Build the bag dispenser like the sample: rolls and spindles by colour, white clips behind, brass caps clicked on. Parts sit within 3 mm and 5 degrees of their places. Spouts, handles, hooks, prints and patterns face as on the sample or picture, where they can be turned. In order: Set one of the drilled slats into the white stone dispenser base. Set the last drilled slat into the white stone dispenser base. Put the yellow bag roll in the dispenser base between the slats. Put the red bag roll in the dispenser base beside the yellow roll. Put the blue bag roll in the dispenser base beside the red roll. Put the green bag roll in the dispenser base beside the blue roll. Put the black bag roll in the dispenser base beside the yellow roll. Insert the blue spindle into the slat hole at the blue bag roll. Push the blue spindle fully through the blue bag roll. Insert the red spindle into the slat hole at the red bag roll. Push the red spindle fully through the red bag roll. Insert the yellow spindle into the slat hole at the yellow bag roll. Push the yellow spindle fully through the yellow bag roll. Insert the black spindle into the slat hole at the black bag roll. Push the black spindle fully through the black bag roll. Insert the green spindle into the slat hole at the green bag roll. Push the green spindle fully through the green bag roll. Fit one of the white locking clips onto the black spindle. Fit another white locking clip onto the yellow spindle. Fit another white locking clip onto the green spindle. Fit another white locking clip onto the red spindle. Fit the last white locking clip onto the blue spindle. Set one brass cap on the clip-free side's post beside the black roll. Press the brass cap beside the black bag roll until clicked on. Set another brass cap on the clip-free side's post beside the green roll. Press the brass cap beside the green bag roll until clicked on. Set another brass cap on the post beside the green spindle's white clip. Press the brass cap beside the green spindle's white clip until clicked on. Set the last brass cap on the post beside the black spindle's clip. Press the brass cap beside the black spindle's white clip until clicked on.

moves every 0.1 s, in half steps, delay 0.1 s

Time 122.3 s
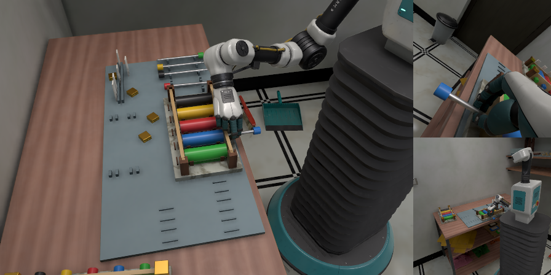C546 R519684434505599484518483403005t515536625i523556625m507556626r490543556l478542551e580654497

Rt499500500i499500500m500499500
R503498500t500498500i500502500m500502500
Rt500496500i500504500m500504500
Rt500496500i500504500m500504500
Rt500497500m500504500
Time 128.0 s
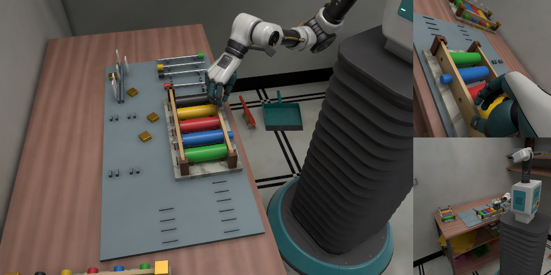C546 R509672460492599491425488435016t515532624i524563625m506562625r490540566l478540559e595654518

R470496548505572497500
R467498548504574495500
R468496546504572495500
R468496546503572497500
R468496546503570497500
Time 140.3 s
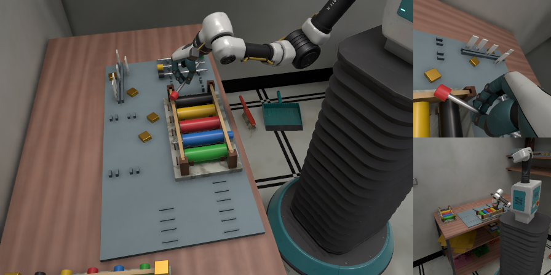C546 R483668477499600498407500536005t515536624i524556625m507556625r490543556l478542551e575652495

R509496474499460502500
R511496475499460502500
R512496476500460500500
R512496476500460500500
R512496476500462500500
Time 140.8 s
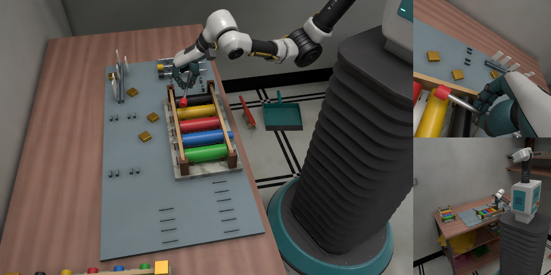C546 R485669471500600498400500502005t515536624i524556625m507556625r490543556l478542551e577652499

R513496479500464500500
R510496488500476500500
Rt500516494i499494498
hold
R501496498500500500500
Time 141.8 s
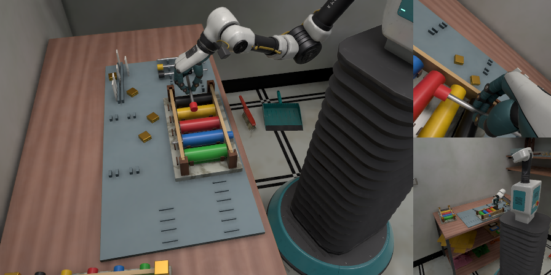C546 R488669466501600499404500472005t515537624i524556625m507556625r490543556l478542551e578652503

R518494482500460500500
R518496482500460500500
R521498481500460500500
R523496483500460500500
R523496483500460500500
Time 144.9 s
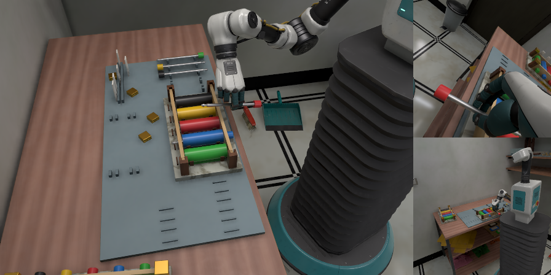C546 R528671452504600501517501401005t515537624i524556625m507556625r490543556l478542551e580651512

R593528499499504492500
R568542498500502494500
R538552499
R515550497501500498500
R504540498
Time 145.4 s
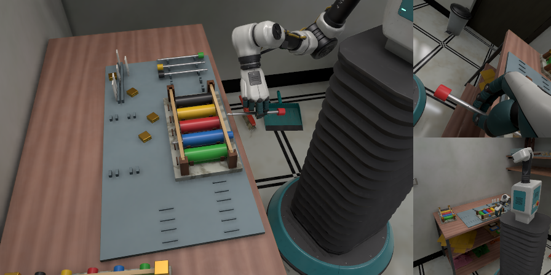C546 R540682452507600501515500401005t515537624i524556625m507556625r490543556l478542551e595656513

R501522498
R501508498
hold
hold
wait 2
R500498497
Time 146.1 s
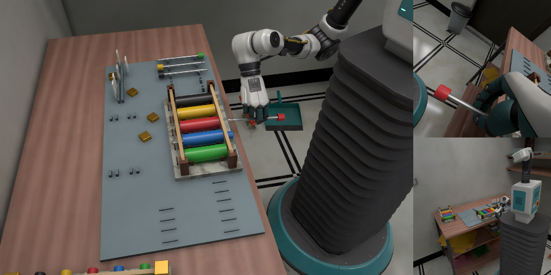C546 R540685452507600501515500401005t515537624i524556625m507556625r490543556l478542551e596657512

R498498496
hold
hold
hold
R496496499501500496500
R487494500501498493500
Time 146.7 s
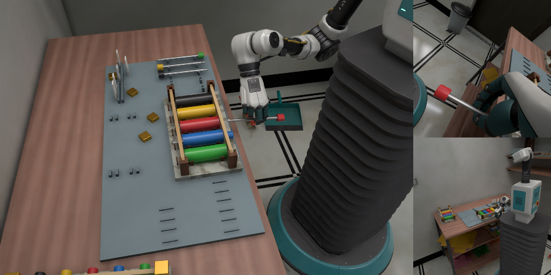C546 R540685451508600501515500401005t515537624i524556625m507556625r490543556l478542551e596657511

R484492500502496491500
R486492498502496491500
R491494498
R497496497500500497500
Rt502515494i499494498m499492496
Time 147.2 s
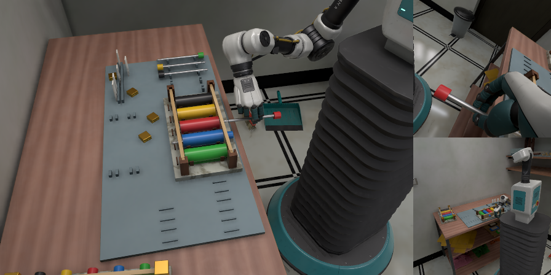C546 R537684452514599503517500401005t515537624i524556625m507556625r490543556l478542551e590655510

hold
hold
R491498498
R485498495
R487496497
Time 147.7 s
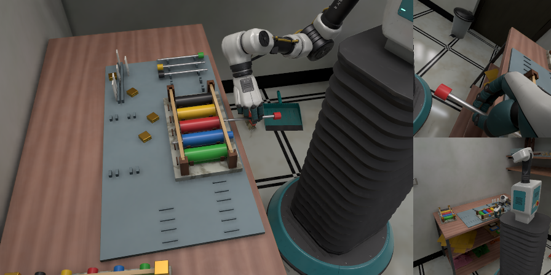C546 R535684451514599502517500401005t517537624i524557625m507556625r490543556l478542551e589655510

R494496498t499515495
hold
hold
R508498499
R517496502
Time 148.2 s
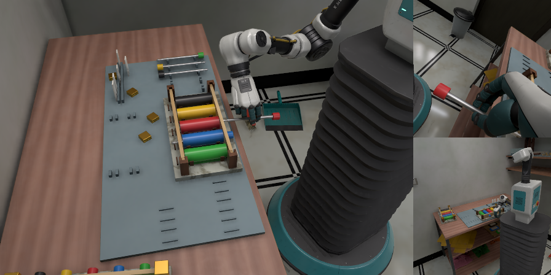C546 R535684451514599502517500401005t517537624i524557625m507556625r490543556l478542551e589655510

R517498502
hold
R504498498t501509497i499496499
Rm500496499
Rt500497502i500499501m500499502r500497510l501497509
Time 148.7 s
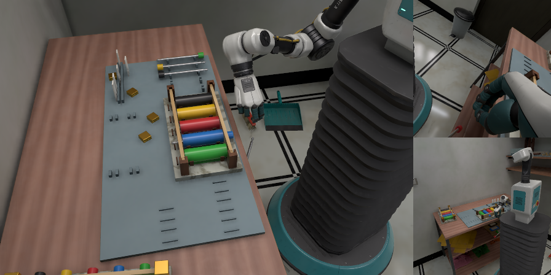C546 R537684452514599502517500401000t516544622i523553624m506552623r490543556l478542551e590655511

Rt499498502i500498501
hold
R503500500t500503499i500498499m500498499l500500502
Rt501510497i499495498m500494498r500501498l500500498
Rt500504499i500498499m500497499r500500497
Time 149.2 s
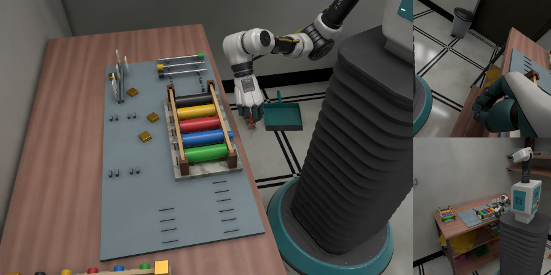C546 R538684452514599502517500401000t515542624i524552625m506551625r490540566l479539560e591655511

Rt500503499r500500497l501500497
Ri499498499r500500497l500500498
Rl500501498
Rr500501498
hold
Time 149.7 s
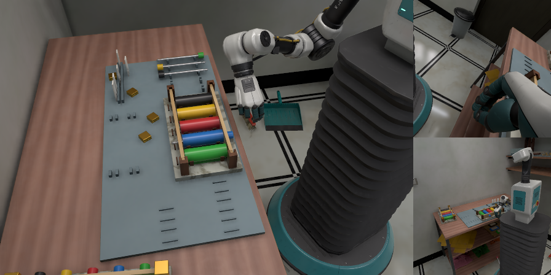C546 R538684452514599502517500401000t516542624i524551625m507550625r490541561l479540556e591655511

hold
hold
R513498506499504504500
R528502513499508507500t500499500i500501501m500502500r500500501
R547514528498514514500t499488501i502512502m500514501r500500502l500500502
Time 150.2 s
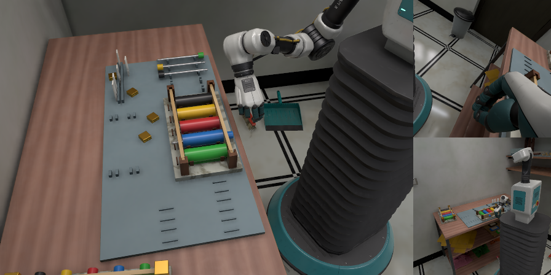C546 R540685453512599502514500401000t516542624i524552625m507551625r490541560l479540555e594655515

R558532534500520518500t499478501i501519501m500519501r499500503l501498503
R548558533500520516500t500478500i500518500m500522500r499501503
R527578523499516510500i499515498r500500502l500499502
R507592516499514507500i499508499r500500502
R498596511500512503500t500498500
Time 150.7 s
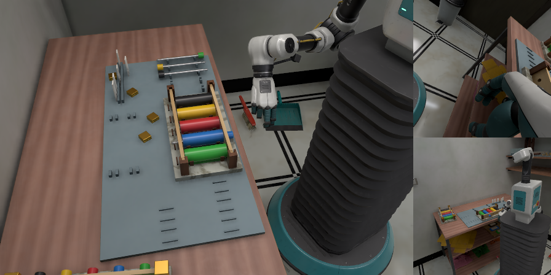C546 R548698460501600500501500400041t515519624i524574625m507575625r490541564l479538559e614655523

R492598509502510501500r500499501l500501501
R492596506502510501500r500499501
R490596505500510503500
R489594506499510502500
R489594506500510500500
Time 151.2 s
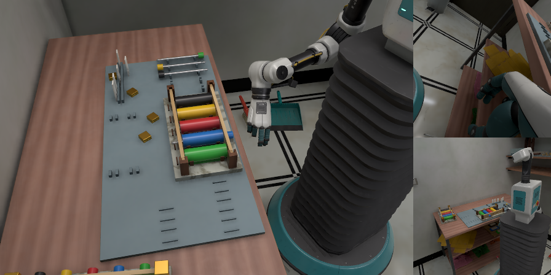C546 R546723463500600500491500400044t515517625i524576625m507576625r490540566l478539560e616657517

R491594508500510500500
R490584505502508501500
R493572505502508501500
R495550503
R496530502
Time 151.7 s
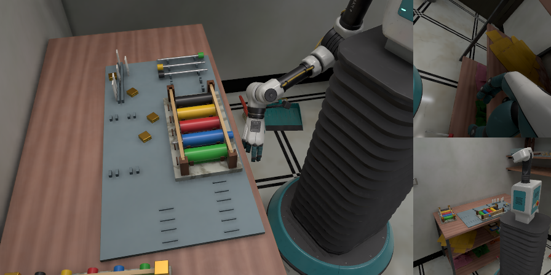C546 R544745465501600500484501401044t515517625i524576625m507576625r490540566l478539560e611658511

R498512499
hold
hold
hold
R501500498
R501508498e499508502
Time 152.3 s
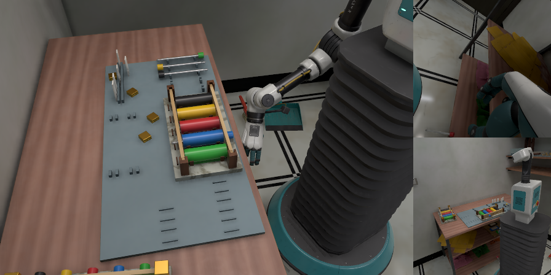C546 R544747465500600500484500401044t515517625i524576625m507576625r490540566l478539560e610659510

R500518500e499520504
R500528500e499532504
R500536500e500540506
R501544498e500546503
R501552498e497548500
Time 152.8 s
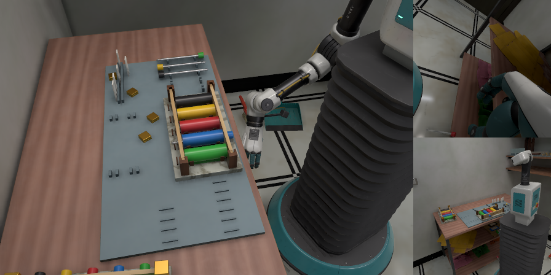C546 R544755465500600501484501401044t515517625i524576625m507576625r490540566l478539560e610666510

R501552498e496548499
R501548498e496546502
R501542498e499546504
R500540500e499546504
R502542501e499546504
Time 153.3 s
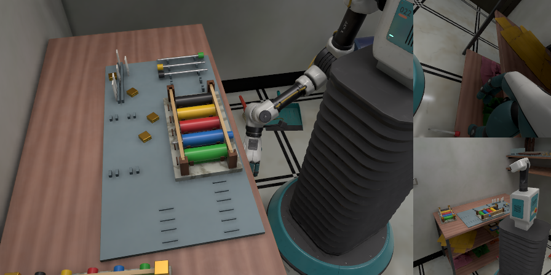C546 R544769465500600501484501401044t515517625i524576625m507576625r490540566l478539560e609678510

R501544498e497546503
R501542498e497546503
R501542498e497544503
R500542500e497544503
R500544500e496544502
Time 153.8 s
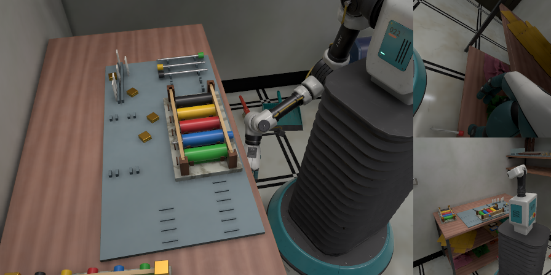C546 R545779465500600501484501401044t515517625i524576625m507576625r490540566l478539560e609690510

R500540500e497544503
R501538498e499542504
R501540498501500498500e497544503
R503542500e497546503
R500542500e499546504
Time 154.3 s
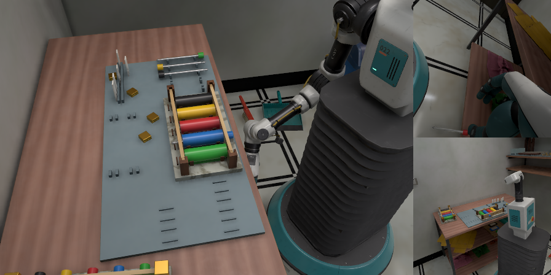C546 R545792465501600501484501401044t515517625i524576625m507576625r490540566l478539560e609701510

R500542500e499546504
R500544500e499546504
R500544497e499546504
R500542497e498546506
R498540499e498546506
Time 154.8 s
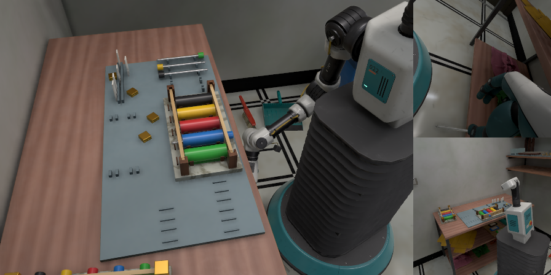C546 R544802465501600501484501401044t515517625i524576625m507576625r490540566l478539560e609713511

R500536500499500502500e501544508
R498528499e502542510
R500520497e502532510
Re499518504
R498500499
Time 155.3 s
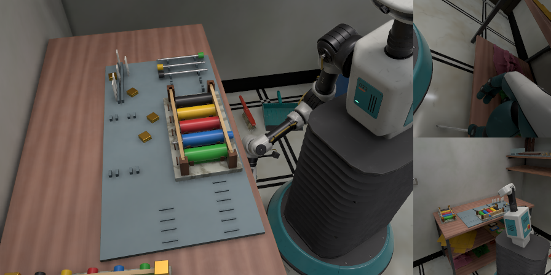C546 R544810465501600500484500401044t515517625i524576625m507576625r490540566l478539560e609722513

hold
hold
hold
hold
hold
R504508501e502508501
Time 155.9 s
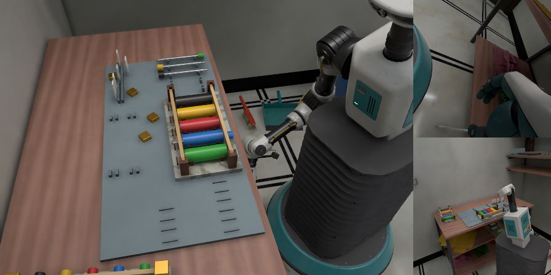C546 R544810465500600500484500401044t515517625i524576625m507576625r490540566l478539560e609722513

R506520502e500520503
R506536502e502536504
R504546501e499546504
R504556501501500498500e496552502
R503556500e494552500
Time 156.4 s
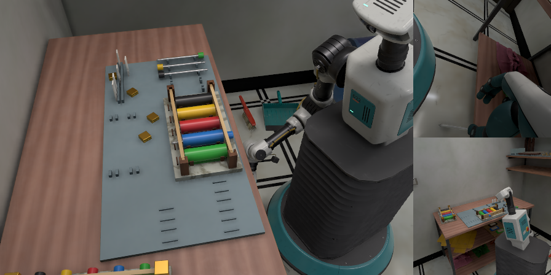C546 R545820465501600501484501401044t515517625i524576625m507576625r490540566l478539560e609730513

R502552501e496550505
R502548501e498548506
R502544501e498546506
R501540498e499544507
R501540498e498546506
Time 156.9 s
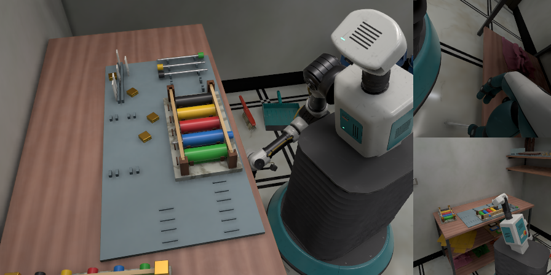C546 R545834465501600501484501401044t515517625i524576625m507576625r490540566l478539560e609742514

R501540498e496546507
R500540500e496546507
R498538499e495544509
R498538499e495544509
R497534497e495544509
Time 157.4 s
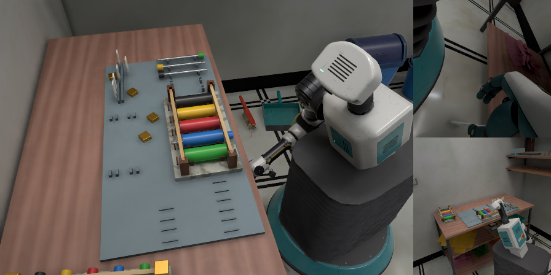C546 R545844465501600501483501401044t515517625i524576625m507576625r490540566l478539560e608754516

R497528497499500502500e497540513
R495514496e497530513
R497502497499500502500
hold
hold
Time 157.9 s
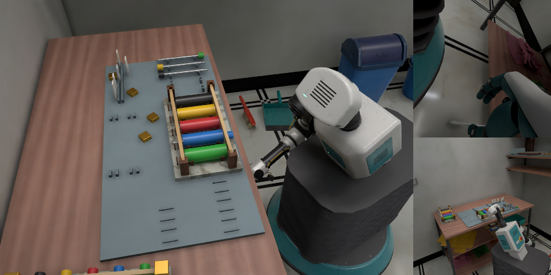C546 R543847464500600500484500401044t515517625i524576625m507576625r490540566l478539560e608760518

hold
hold
R490502499500498500500t500502500i500498500m500498500
R476508498500496500500t500505499m500497499
R459514496500492500500t500501500i500499500m500499500
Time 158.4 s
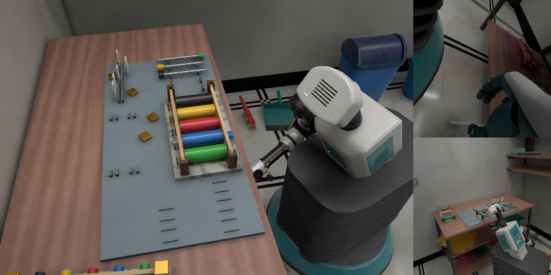C546 R540849464501600500485500401039t515520624i524575625m507574625r490540566l478539560e605761518

R447518494500488500500
R440520493500488500500t500499500
R440522493502488501500
R441524495502488501500
R440524493499488502500
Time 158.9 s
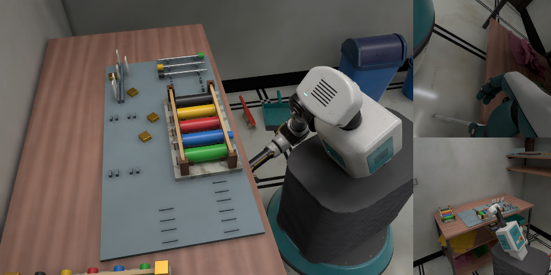C546 R526855463500600500496500400040t515519624i524575625m507574625r490540566l478539560e590767512

R441526495500490500500
R443526493500490500500
R447530491500492500500
R448530493500494500500
R461524493500496500500
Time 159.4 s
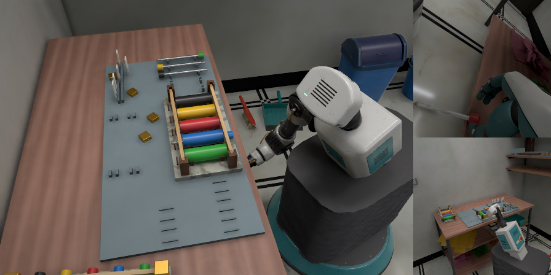C546 R513862461501600500503500400040t515519624i524575625m507574625r490540566l478539560e573770502

R476514498
R490506499
hold
hold
hold
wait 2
